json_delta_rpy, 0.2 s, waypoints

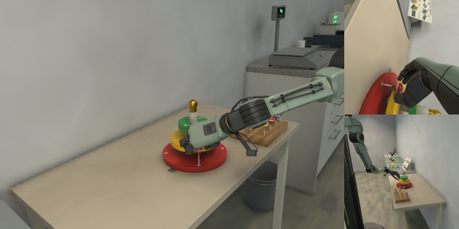R 433 490 98, 65 -36 -67, 49 87 0, 37, tips 19 28 149, 31 85 150, 8 84 150, -14 48 80. Camera -224 1068 547, 76 -55 -35, -60 -80 -6

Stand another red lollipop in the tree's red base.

{"arm": {"position": {"x": -12.7, "y": -5.0, "z": 17.6}, "rotation": {"roll": 1.7, "pitch": 2.2, "yaw": 1.0}, "grip": 0.33, "thumb": {"thumb_x": -0.1, "thumb_y": -0.1, "thumb_z": 0.0}, "index": {"index_x": -0.2, "index_y": 0.2, "index_z": 0.0}, "middle": {"middle_x": 0.0, "middle_y": 0.1, "middle_z": 0.0}, "ring": {"ring_x": 0.0, "ring_y": 0.3, "ring_z": -0.4}}}
